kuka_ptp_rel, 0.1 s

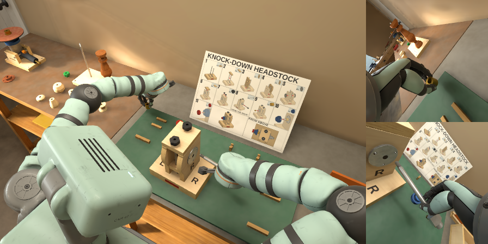R joints 128 65 -118 132 -137 62 -96, 450 -135 150, 0 3 -100, 100 9 0, 7, tips 14 33 103, 18 54 106, 4 51 106. L joints 101 42 -116 53 -121 93 -95, 651 336 74, 0 0 -100, -18 -98 0, 15, tips 13 -25 105, 20 -53 105, 5 -52 105. Torso joints 241. Base. Camera -18 -257 908, 58 36 -74, 50 -87 -3

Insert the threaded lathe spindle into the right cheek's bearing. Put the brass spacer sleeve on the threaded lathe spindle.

R: PTP_REL {A1 -0.11, A2 -0.25, A3 0.14, A4 -0.14, A5 -0.02, A6 -0.77, A7 -0.79}
R: GRIP(0.0)
L: GRIP(0.0)
